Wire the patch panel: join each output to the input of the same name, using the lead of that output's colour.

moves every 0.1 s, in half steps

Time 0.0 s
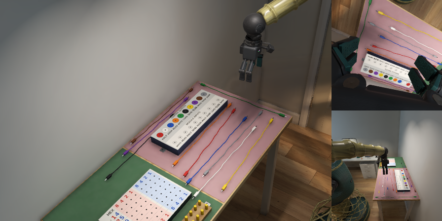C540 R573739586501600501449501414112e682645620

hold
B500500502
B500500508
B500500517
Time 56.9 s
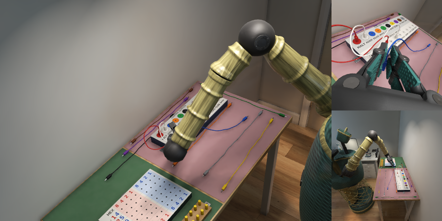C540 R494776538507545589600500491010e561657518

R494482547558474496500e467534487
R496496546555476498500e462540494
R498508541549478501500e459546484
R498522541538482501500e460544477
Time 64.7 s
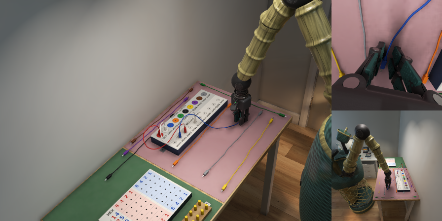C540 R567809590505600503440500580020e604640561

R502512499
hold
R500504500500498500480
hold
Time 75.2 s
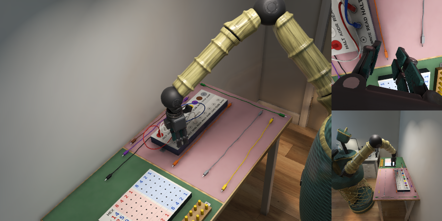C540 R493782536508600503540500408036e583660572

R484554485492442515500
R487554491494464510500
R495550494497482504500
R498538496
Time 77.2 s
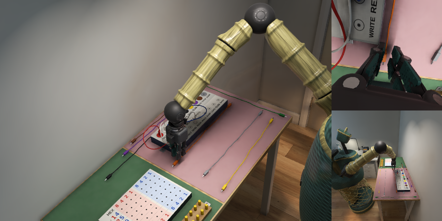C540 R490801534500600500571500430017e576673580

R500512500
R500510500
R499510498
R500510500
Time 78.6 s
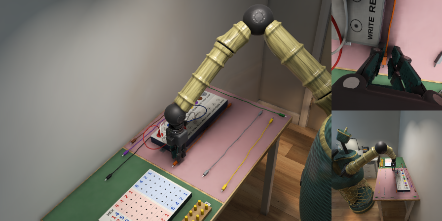C540 R490804534500600500571500430017e575674579

hold
R500498500
hold
hold
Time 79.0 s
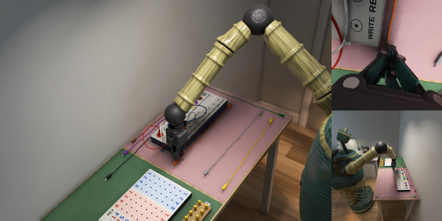C540 R490804534500600500571500430000e575674580

hold
R504500498509500509517
R505502497516500515500
R505502496512500512500
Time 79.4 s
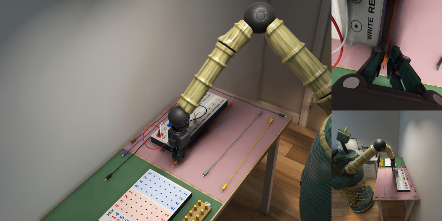C540 R491804534493600506571509430017e575669575

R501508497
R501520502
R500524500
R499524498
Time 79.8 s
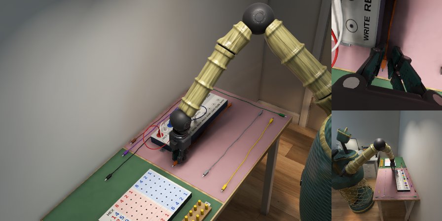C540 R491808534493599507571510430017e573669572

R500520500e490514503
R501512502e495508504
R501506502500500500483e497504504
hold
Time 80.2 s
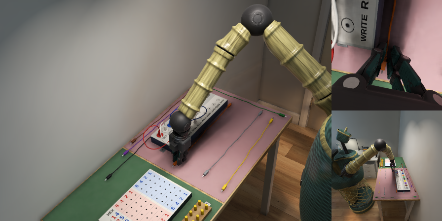C540 R491809534493599507571510430011e572670572

hold
hold
hold
hold
R500492500
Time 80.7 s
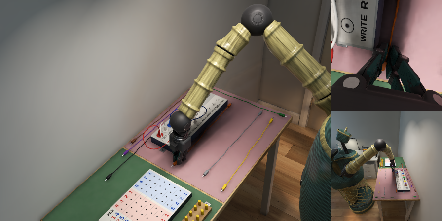C540 R491809534493600507571510430010e572670573

R502474499
R505446497502496499500
R513424498505492496500e538468506
R530410497507486492500e550460507
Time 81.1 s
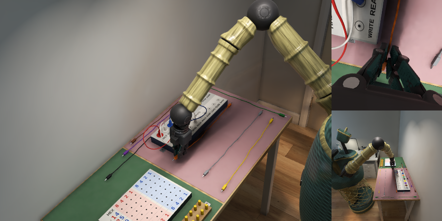C540 R493797534494599509574510433010e577665573

R544402494508480489500e559452503
R561398488510478488500e567446496
R573400485512476488500e570444493
R577404485514474489500e573444489
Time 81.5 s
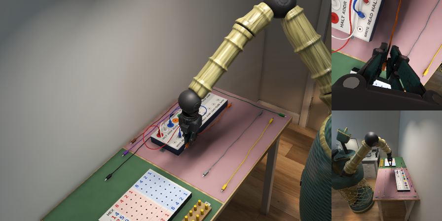C540 R504778532498599515583510446010e592654573

R579404484514474489500e574448488
R579404484514476489500
R579404484514476489500
R578404482514476489500
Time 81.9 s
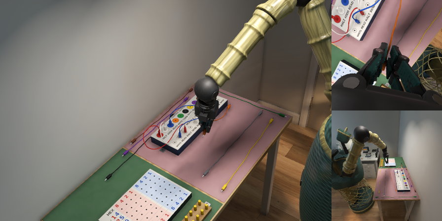C540 R521758529501597526592509463010e609643570

R579404480515474490500e582462485
R579404480516474492500e582468491
R580406481516476492500e569494524
R577410480518478491500e546522553
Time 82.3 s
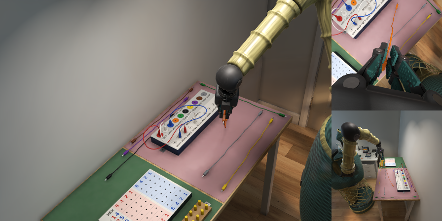C540 R540735524499592538598507484010e626637571

R566418486519480493500e523532558
R539444492523484493500e501510515
R505476497530486494500e479486470
R463516507538486495500e443478441
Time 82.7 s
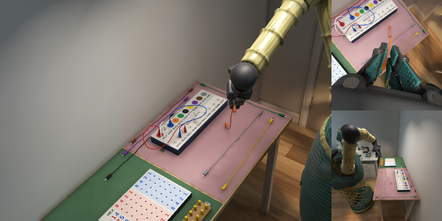C540 R546725524497583555600506497010e628639575

R434546519542486495500e411484430
R416564528543484497500e392492424
R411572528543484501500e386502420
R411574523544482503500e385512418
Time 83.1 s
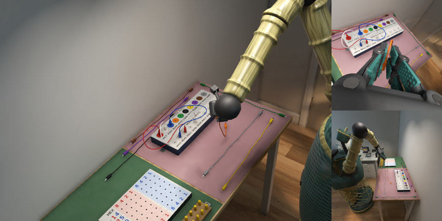C540 R528739529491562578600503509010e607637559

R411576523542482504500e383522414
R412578525542482504500e383532414
R415580526543482506500e383542414
R417582525542482509500e383554414
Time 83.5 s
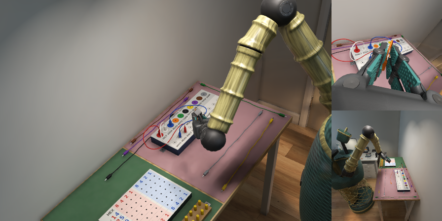C540 R512753533481539590598501520010e582644540

R418582524540482509500e386566415
R423584524537482509500e391576422
R429582528536484509500e399584433
R442576532529486508500e418580455
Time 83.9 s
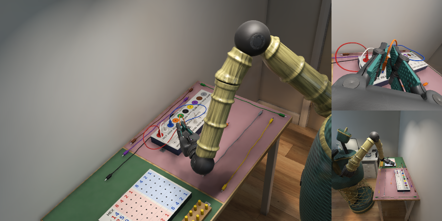C540 R495770539469511594595500531010e559660523

R456568537519490506500e438570477
R470554539508494503500e459552498
R481542538e474536510
R490530529e485526519
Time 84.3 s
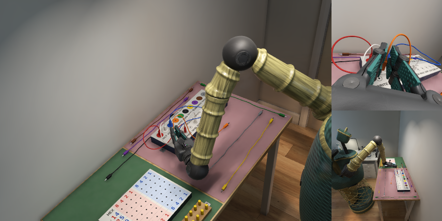C540 R487783547464501593593500536010e549672521

R494518521
R498510510500500500500
hold
hold
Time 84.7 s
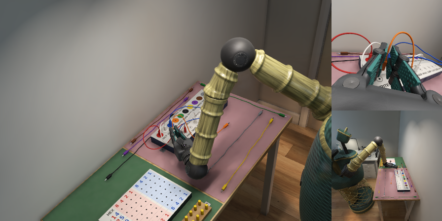C540 R486785549464501593593500536010e548674523

hold
hold
hold
R501512502
R500524504
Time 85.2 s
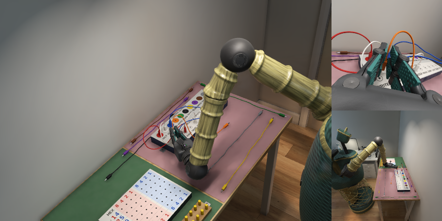C540 R487786549464501593593500536010e547675523

R500526504
R500520500
R501516497
R502512499
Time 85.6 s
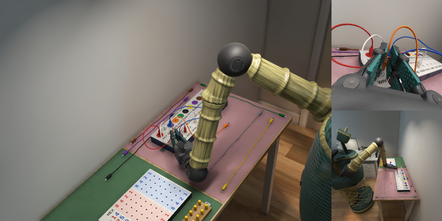C540 R487791550464501593593500536010e545679522

R500508500e497508508
hold
hold
hold
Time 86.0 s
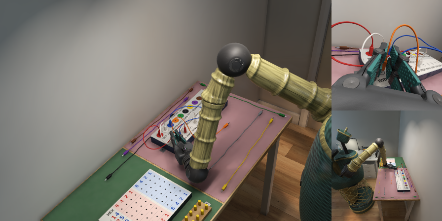C540 R487792550464501593593500536010e544679523

R500506500
R500512500
R500518500
R500518500
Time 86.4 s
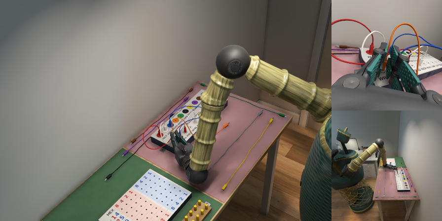C540 R487793550464501593593500536010e543681522

R500516500
hold
hold
R498504501
R500500500497500499512
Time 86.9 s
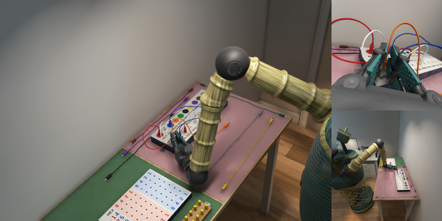C540 R487794550464500593593500536010e543682521

hold
hold
hold
R500496500
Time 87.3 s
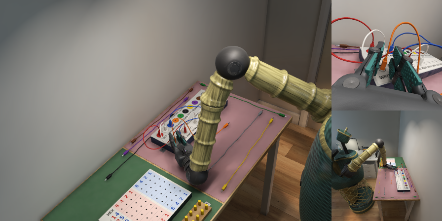C540 R487794549464501593593500536022e543681522

R503494492
R506488484497502499500e505488502
R510472471492506497500e517474507
R515456466487512495514e530456512
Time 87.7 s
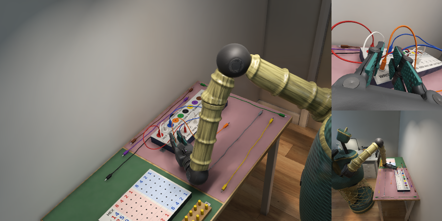C540 R488791546466504594594500534022e545678522

R517442472479522494500e543446528
R518434487471530494500e553442554
R519438511462538494500e559448580
R521444530457542494500e561460597
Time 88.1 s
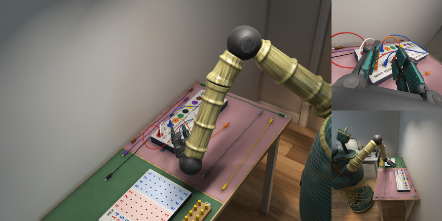C540 R492778543486524596599501514036e555667533

R525452539454544498500e563472607
R529454542454546502500e566480608
R534458543454548507500e569488611
R539464543453548509500e574494611
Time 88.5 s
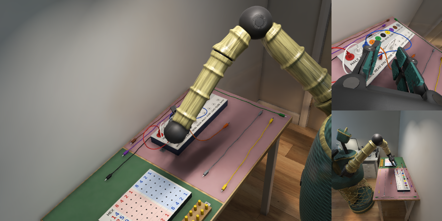C540 R498768552515555582598501481036e569662556

R546478544453548514500e580502615
R554492543456548519500e587510616
R562508541458552523500e592516616
R567520537461556525500e596522611
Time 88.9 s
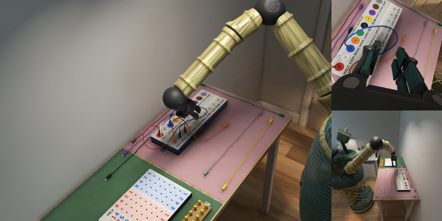C540 R507766560529578555588501452036e587663580

R568526529469564524500e593522595
R569526522477572522500e588520575
R566524512486580518500e581512556
R563522505491586513500e572508543
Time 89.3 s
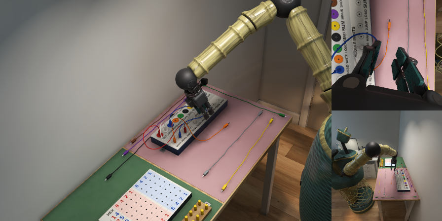C540 R524772566532593519548501412036e605667597

R557520499494590512500e569502533
R551520495497590512500e571498528
R546520493500592513500e570492520
R539522494502594513500e568486512
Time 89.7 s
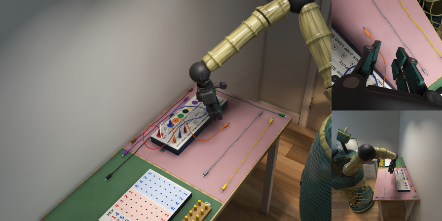C540 R534776566528596498491500400036e621666603

R530522494505594511500e560480500
R524522495507594510500e549472487
R516524497509594509500e535460472
R510524502511596508500e517448456
